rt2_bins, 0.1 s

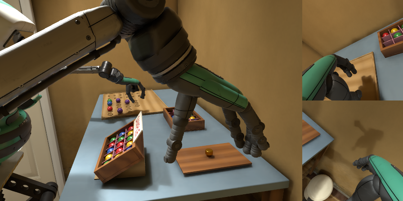R 519 -377 216, 0 0 -100, 100 0 0, 96, tips 15 -12 123, 21 106 124, 4 106 125, -13 107 122, -28 104 102. L 541 415 87, 23 7 -97, -92 -30 -24, 39, tips 14 -20 124, 24 -73 126, 6 -74 125, -10 -40 66, -22 -39 60. Base. Camera 379 -637 377, 21 94 -28, 97 -23 -5

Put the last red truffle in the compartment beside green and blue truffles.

0 128 128 128 128 128 128 0 128 128 128 128 128 128 128 128 128 128 128 128 128 128 128 111 137 126 128 128 136 153 128 128 128 128 128 128 128 128 128 128 128 128 128 128 128 128 128 128
